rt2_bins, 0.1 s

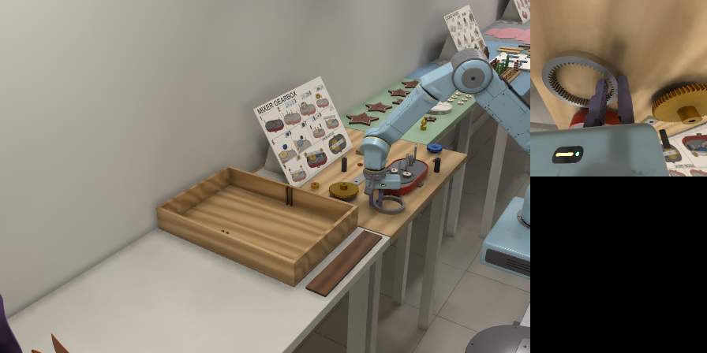R 512 244 868, 0 -1 -100, 86 51 -1, 16. Base. Camera -121 1568 1702, 56 -70 -46, -79 -61 -4

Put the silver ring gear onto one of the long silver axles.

0 128 128 128 128 128 128 255 128 128 128
